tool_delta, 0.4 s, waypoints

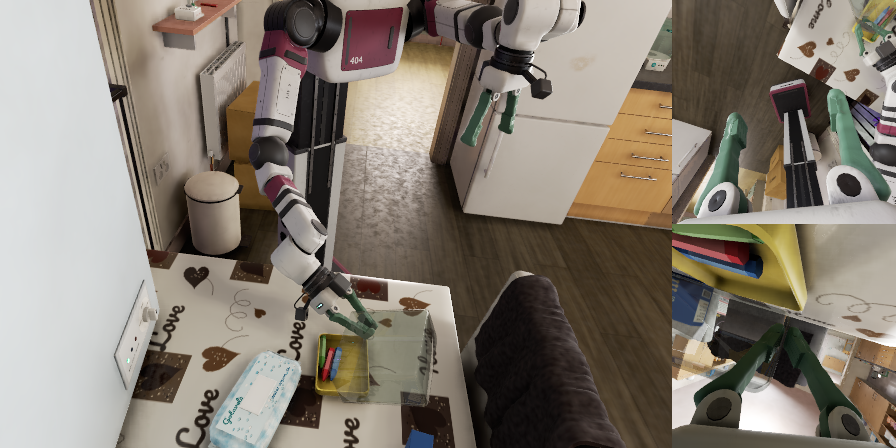R 125 683 565, 77 48 -42, 43 9 90, 2. L 318 332 759, 0 100 0, -80 0 -60, 100. Camera 739, 5 60 80, 100 -9 0

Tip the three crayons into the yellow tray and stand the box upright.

R502500497500489502498 L500500500
